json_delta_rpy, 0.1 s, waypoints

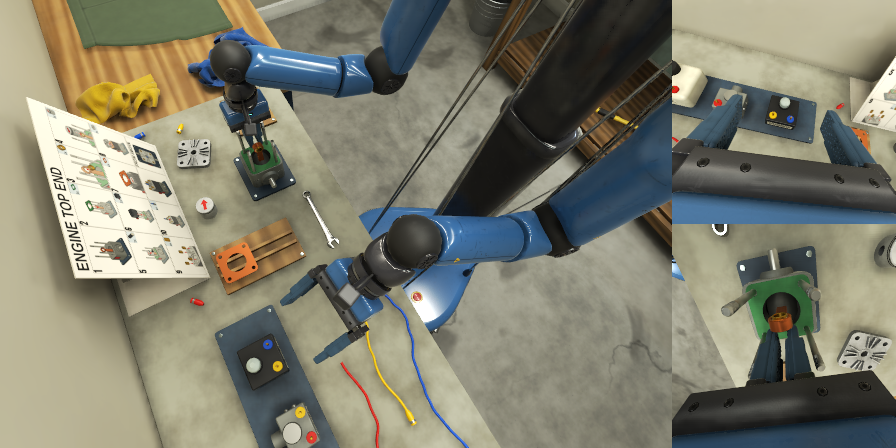R 451 -321 118, 0 5 -100, 100 -1 0, 11. L 544 151 250, 81 5 -59, 7 -100 0, 94. Base. Camera 560 235 853, -22 -33 -92, -87 48 3

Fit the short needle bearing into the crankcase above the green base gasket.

{"right": {"position": {"x": -0.3, "y": -28.2, "z": -0.2}, "rotation": {"roll": 0.3, "pitch": -0.1, "yaw": -0.8}}, "left": {"position": {"x": 0.1, "y": 0.1, "z": -0.3}, "rotation": {"roll": 0.2, "pitch": 0.3, "yaw": 0.3}}, "base": {"forward": -0.1, "left": 0.0, "turn_left": 0.0}}
